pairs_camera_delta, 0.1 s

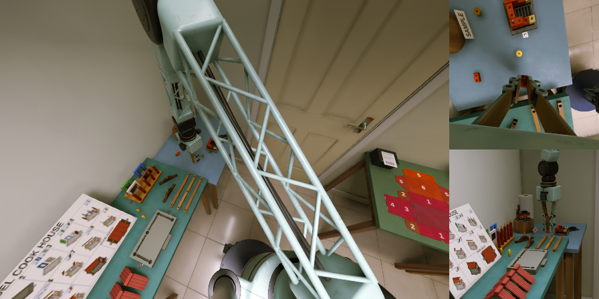R -188 62 998, 0 57 82, 73 56 -39, 16. Camera 944, 0 -57 -82

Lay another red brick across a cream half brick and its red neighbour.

position x=+37 y=-51 z=+19 rotation rx=-0.3 ry=+11.2 rz=+15.7 grip=-7
